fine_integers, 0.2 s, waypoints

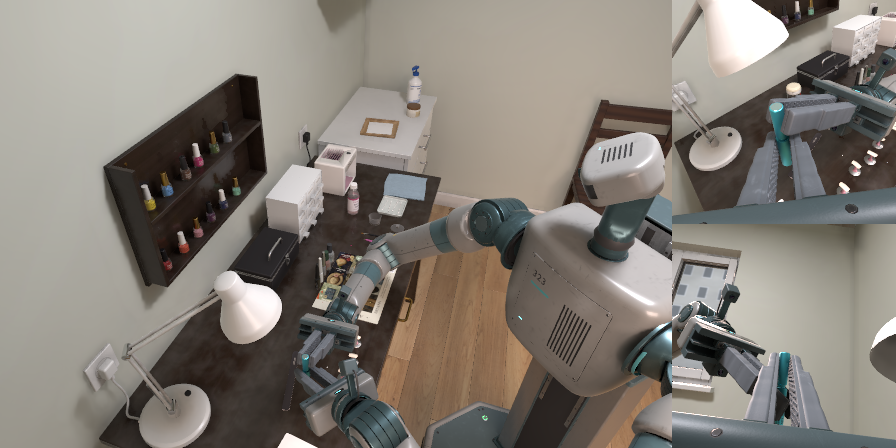R 594 -165 320, 61 63 47, 72 -69 -1, 13. L 602 -162 280, 12 -87 -48, -99 -14 1, 15. Camera 788 361 1094, -34 -71 -62, -90 44 0
59432,-16543,31993,-12328,-5130,-20544,1265,60168,-16217,27990,16995,-14680,9959,1458

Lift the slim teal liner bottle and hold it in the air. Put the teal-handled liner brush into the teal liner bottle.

59418,-16535,31957,-12360,-5131,-20535,964,60129,-16232,28031,16966,-14672,9974,901
